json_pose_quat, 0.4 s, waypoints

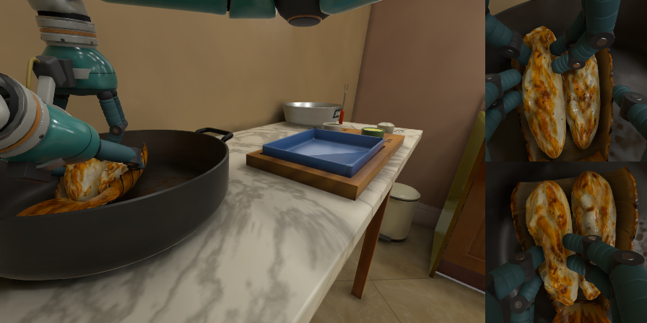R 570 -140 973, 12 -2 -99, -55 -84 -5, 16, tips 0 -28 144, 12 5 146, -12 7 146. L 528 -128 962, 70 -47 -54, -60 -80 -8, 86, tips 0 53 145, 12 -50 147, -12 -51 146. Base. Head -46 20. Camera 173 -67 1072, 65 -67 -34, -72 -70 0
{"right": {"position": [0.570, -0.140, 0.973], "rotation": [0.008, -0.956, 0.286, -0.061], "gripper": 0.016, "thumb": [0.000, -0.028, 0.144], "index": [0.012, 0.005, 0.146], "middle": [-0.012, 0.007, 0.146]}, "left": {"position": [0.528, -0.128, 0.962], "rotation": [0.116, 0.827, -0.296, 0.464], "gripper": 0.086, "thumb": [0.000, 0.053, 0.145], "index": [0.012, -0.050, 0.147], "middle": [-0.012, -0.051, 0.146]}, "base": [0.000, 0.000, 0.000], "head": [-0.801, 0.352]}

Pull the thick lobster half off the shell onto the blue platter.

{"right": {"position": [0.565, -0.137, 0.991], "rotation": [0.009, -0.957, 0.285, -0.059], "gripper": 0.000, "thumb": [0.000, -0.004, 0.135], "index": [0.012, -0.015, 0.136], "middle": [-0.012, -0.012, 0.137]}, "left": {"position": [0.529, -0.128, 0.961], "rotation": [0.117, 0.827, -0.296, 0.464], "gripper": 0.084, "thumb": [0.000, 0.051, 0.146], "middle": [-0.012, -0.050, 0.146]}}
